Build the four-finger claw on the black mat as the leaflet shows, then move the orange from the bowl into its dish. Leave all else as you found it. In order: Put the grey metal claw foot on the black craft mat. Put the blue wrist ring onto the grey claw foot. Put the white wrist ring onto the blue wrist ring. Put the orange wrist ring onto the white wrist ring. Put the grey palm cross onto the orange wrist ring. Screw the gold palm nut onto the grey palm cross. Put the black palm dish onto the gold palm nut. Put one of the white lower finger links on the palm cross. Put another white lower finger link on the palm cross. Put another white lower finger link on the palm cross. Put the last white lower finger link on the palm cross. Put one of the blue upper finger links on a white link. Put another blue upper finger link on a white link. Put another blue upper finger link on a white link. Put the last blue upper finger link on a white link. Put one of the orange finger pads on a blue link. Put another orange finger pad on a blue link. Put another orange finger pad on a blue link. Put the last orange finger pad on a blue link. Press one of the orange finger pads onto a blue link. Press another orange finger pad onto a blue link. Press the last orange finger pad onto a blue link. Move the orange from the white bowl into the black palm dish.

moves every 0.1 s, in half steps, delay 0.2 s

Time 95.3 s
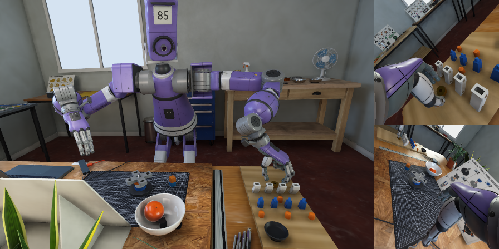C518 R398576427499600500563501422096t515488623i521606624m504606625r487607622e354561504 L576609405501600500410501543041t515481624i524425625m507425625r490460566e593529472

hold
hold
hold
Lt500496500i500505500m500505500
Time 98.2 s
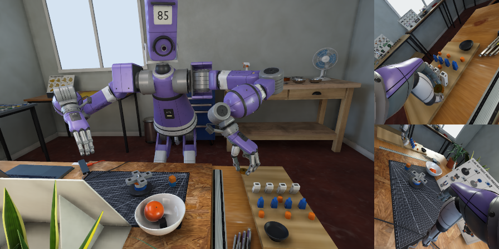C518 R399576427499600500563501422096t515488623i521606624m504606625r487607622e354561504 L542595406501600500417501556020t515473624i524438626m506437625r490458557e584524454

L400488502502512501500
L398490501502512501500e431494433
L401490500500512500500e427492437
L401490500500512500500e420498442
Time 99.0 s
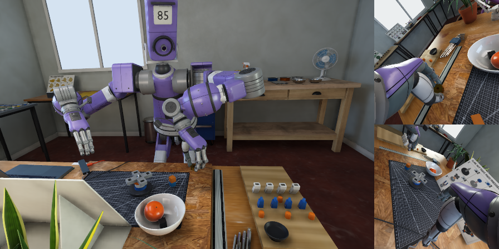C518 R398576427499600500563501422096t515488623i521606624m504606625r487607622e354561504 L498591407501600500428500570020t515473624i524438626m506437625r490457556e551522427

L398498501500514500500e406494473
L401498500499512502500e408504481
L402500501499512502500e412506488
L402502501500512500500e413508493
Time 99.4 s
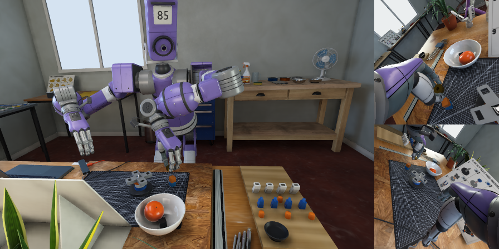C518 R399576427499600500563501422096t515488623i521606624m504606625r487607622e354561504 L475590408501600500435501576020t515473624i524438626m506437625r490457556e530520421

L411506501500512500500e422512498
L428508501499510502500e438510502
L447510502499506502500e458508503
L470506500499504502500
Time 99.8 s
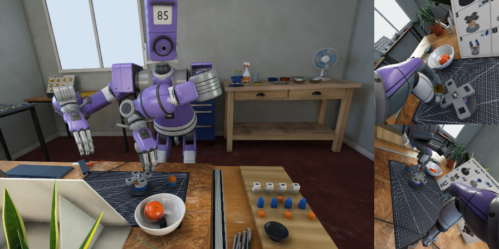C518 R398576427499600500563501422096t515488623i521606624m504606625r487607622e354561504 L456592408501600500442501581020t515473624i524438626m506437625r490457556e512522421

L485506499
Lt500490498
L500500500
hold
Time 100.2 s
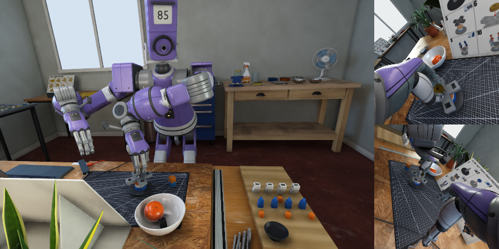C518 R398576427499600500563501422096t515488623i521606624m504606625r487607622e354561504 L452593408500600500443501582020t515473624i524438626m506437625r490457556e508523421

hold
L500500500
L500502500
L500506500
L500508500498500499500
L500508500
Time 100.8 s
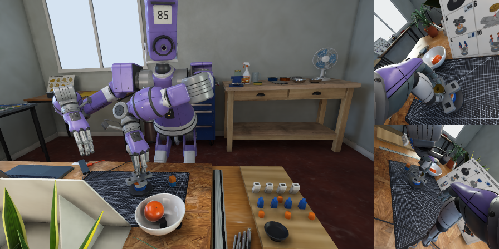C518 R398576427499600500563501422096t515488623i521606624m504606625r487607622e354561504 L452593408500600499443501582020t515473624i523438625m506437625r490457556e508524421

L500506500496500500500
L500506500
hold
L500502500
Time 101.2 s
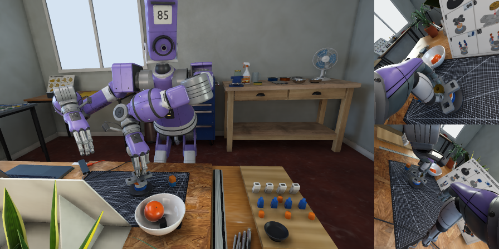C518 R398576427499600500563501422096t515488623i521606624m504606625r487607622e354561504 L452595408500600497443503582020t515473624i523438625m506437625r490457556e508525421

hold
hold
Le503514499
Le512542499
Le515560501
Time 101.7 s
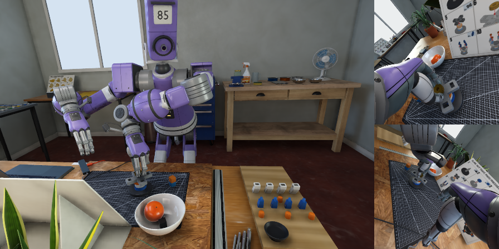C518 R398576427499600500563501422096t515488623i521606624m504606625r487607622e354561504 L452595408500600497443503582020t515473624i523438625m506437625r490457556e508526421

Le513566505
L500502500498500499500e510564507
Le505548507
hold
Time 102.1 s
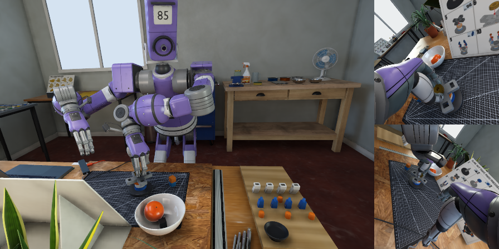C518 R398576427499600500563501422096t515488623i521606624m504606625r487607622e354561504 L452595408500600497444503582020t515473624i523438625m506437625r490457556e511540422

hold
hold
L500500500500524500500e516478495
L500500500500552500500
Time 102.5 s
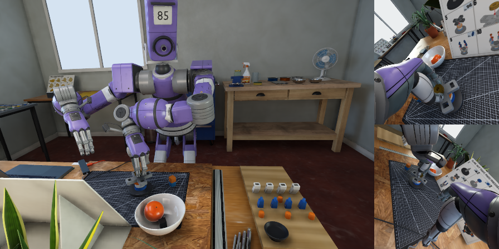C518 R398576427499600500563500422096t515488623i521606624m504606625r487607622e354561504 L452595408501600496443503582020t515473624i523438625m506437625r490457556e511542423

L500500500500576500500
L500500500500590500500e581468497
L500502500500598500500
L500500500502598501500e592468510
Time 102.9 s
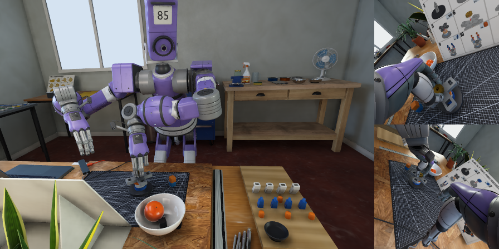C518 R398576427499600500563500422096t515488623i521606624m504606625r487607622e354561504 L451595408500600497475503597020t515473624i523438625m506437625r490457556e519537421

L502500501502600501500
L502502501501598503500e574470518
L502502501502596501500
L502502501502592501500
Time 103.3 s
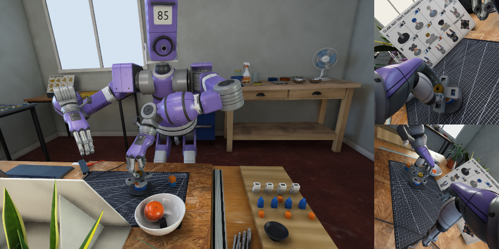C518 R398576427500600500563500422096t515488623i521606624m504606625r487607622e354561504 L451595408498600498555503583020t515473624i523438626m506437625r490457556e542528424

L502502501501576503500e509452505
L501502498501562503500
L501502498500552500500
L499500497500552500500e501526498
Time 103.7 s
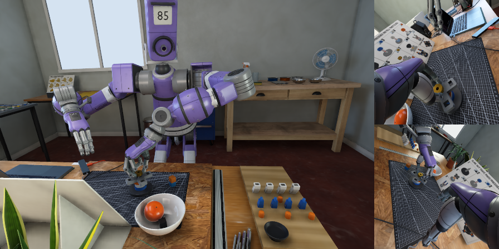C518 R398576427499600500563501422096t515488623i521606624m504606625r487607622e354561504 L451595409497600500594503535020t515472624i524437626m506437625r490457556e544519425

L499502497500558500500e505578498
L501502498502564501500e500590500
L501502498502570501500
L501502498503582499500
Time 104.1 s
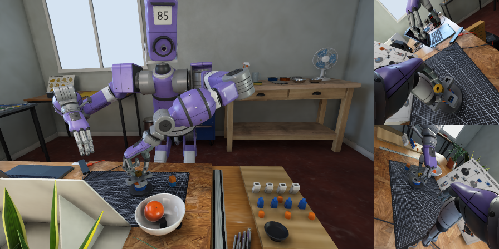C518 R399576427499600500563501422096t515488623i521606624m504606625r487607622e354561504 L451595408497600501600503499020t516472624i524437626m506437625r490457556e544525425

L501502498501592498500
L501502498501600498500
L501502498501598498500e394502487
L499502497501598498500
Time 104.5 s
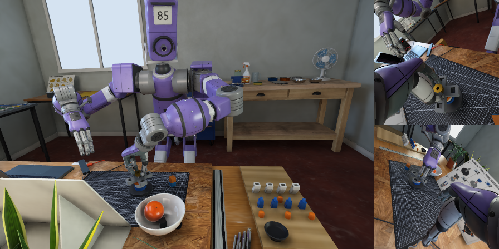C518 R398576427499600500563501422096t515488623i521606624m504606625r487607622e354561504 L451595408498600503575503434020t516472624i524437626m506437625r490457556e529538422

L499502497501598498500
L501502498499600497500
L501502498499600497500e399486517
L499502497499600497500t499492498i499507498m500507497
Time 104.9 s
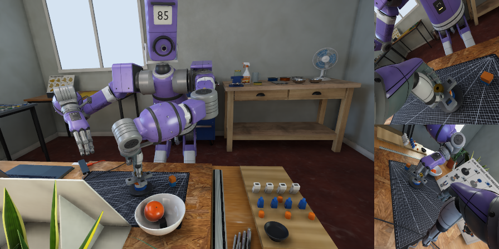C518 R398576427499600500563501422096t515488623i521606624m504606625r487607622e354561504 L451595408500600504511504401020t516472624i524437626m506436625r490457556e506538423

L499502497499596497500
L499500497498580499500
L499500497498562499500e474484507
L499502497497534496500
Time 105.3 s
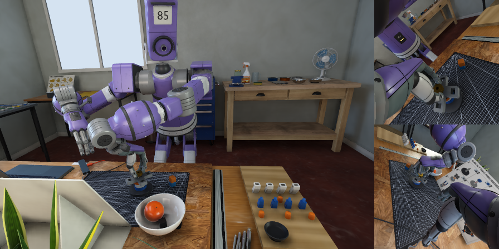C518 R398576427499600500563501422096t515488623i521606624m504606625r487607622e354561504 L451595408502600503442503418020t515472624i524437626m506436625r490457556e492535426

hold
hold
L499500497498500499500i499506498
Lt500496499i500503499m500503499
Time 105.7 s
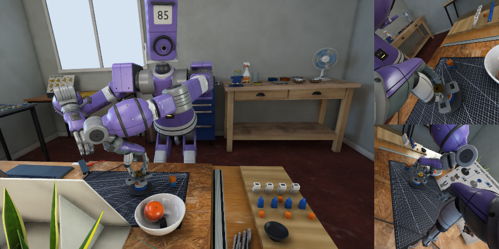C518 R398576427499600500563501422096t515488623i521606624m504606625r487607622e354561504 L451595408503600502426504433020t514472624i524437626m506436625r490457556e490533427

Lt500501500i500499500m500500501
Lm500499500
Lt500502500i500498500m500499500
Lt500502500i500498500m500498499
Lt500504500i500497500m500497499
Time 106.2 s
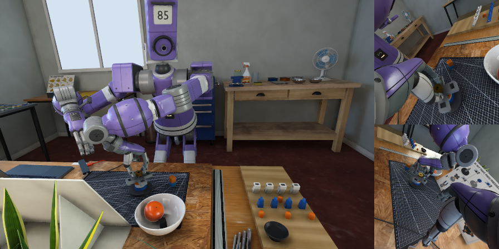C518 R398576427499600500563501422096t515488623i521606624m504606625r487607622e354561504 L451595408504600501426503433024t514473624i524435626m506434626r490457556e490533427

Lt501507500i500491500m500492499r500501504
Li500492500m500493500r500502506
Lm500496500r500503507
Lr500501505
Lr500500504
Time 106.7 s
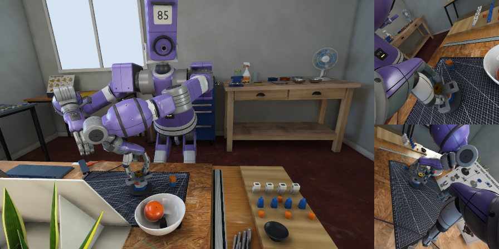C518 R398576427499600500563501422096t515488623i521606624m504606625r487607622e354561504 L451596408504600501426503433037t515479624i524427626m506427625r490459559e490533427

hold
L502500501500484500500
L502500501500460500500
L501502498499436502500
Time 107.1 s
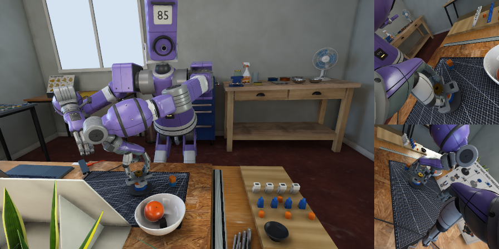C518 R398576427499600500563501422096t515488623i521606624m504606625r487607622e354561504 L451595408504600501427503431039t515481624i524426626m506426625r490460565e490534427

L501502498499416502500e546510486
L502500501499406502500
L502498501501402503500
L501500498502402501500e597510487
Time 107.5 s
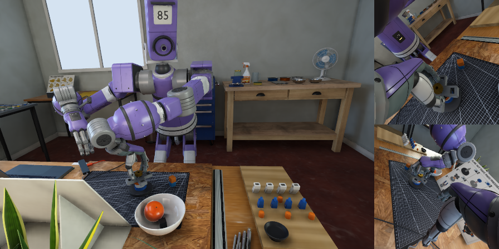C518 R398576427499600500563500422096t515488623i521606624m504606625r487607622e354561504 L451596408503600501473502404039t515481624i524426626m506426625r490460566e500536424

L501500498500400500500
L502500501499404502500e611504499
L502500501499402502500
L502500501499402502500e603488511
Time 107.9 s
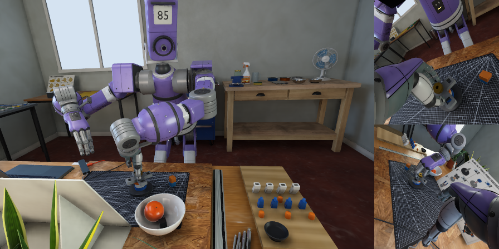C518 R398576427500600500563500422096t515488623i521606624m504606625r487607622e354561504 L451596408501600502545501411039t515481624i524426626m506426625r490460566e522538422

L500498500499404502500
L501498503499408502500
L501498503499420502500e553454512
L499500502499430502500
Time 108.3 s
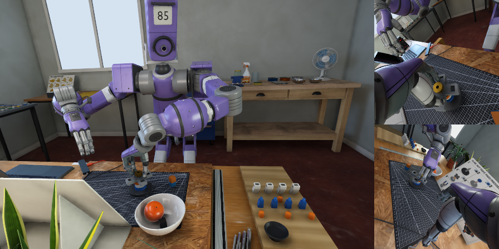C518 R399576427500600500563500422096t515488623i521606624m504606625r487607622e354561504 L452596408501600502594500465039t515481624i524426626m506426625r490460566e541534424

L500500500499436502500e512442504
L501500503499442502500e499444502
L501498503500444500500
L500500504502440501500
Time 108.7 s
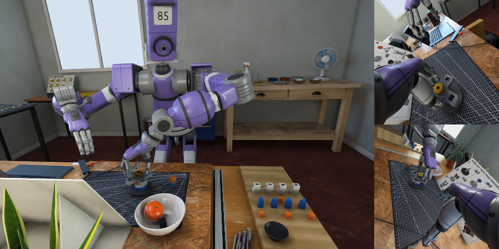C518 R398576427499600500563501422096t515488623i521606624m504606625r487607622e354561504 L452596408499600500599501516039t515481624i524426626m506426625r490460566e544521425

L499500502502426501500
L499500497500416500500
L497498496498408499500e457532487
L498498499498404499500
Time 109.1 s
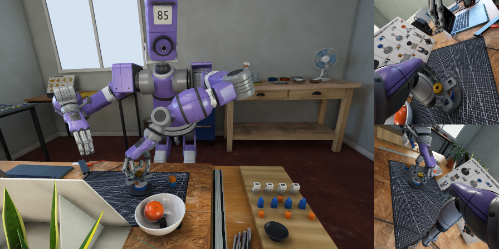C518 R399576427499600500563501422096t515488623i521606624m504606625r487607622e354561504 L452596409499600501578500562039t515481624i524426626m506426625r490460566e543527424

L498500499500402500500e425524483
L500502500501400498500
L500500500501402498500e412528492
L499500502501402498500
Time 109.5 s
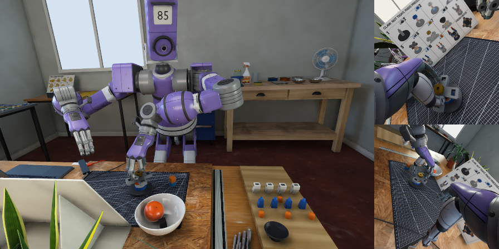C518 R398576427499600500563501422096t515488623i521606624m504606625r487607622e354561504 L452596408498600500518500598039t515481624i524426626m506426625r490460566e528532421

L501502503502416496500e423510500
L501502503502436496500e436482501
L499500502501464498500
L499500502
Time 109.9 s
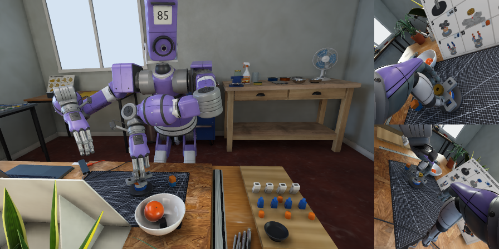C518 R398576427499600500563501422096t515488623i521606624m504606625r487607622e354561504 L452596408498600500459499591039t515481624i524426626m506426625r490460566e516536421

hold
hold
Lt500498500i500504499m500502500
Lt500496500i500506499m500505500
Li500506500
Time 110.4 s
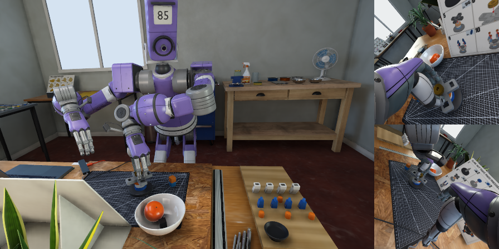C518 R398576427499600500563501422096t515488623i521606624m504606625r487607622e354561504 L452596408499600500445499583039t515480624i524426626m506427625r490460566e511534421

Lt500497500m500504500
Lt500497500i500504500m500504500
Lt500497500i500505500m500504500
Lt500497500i500505500m500504500
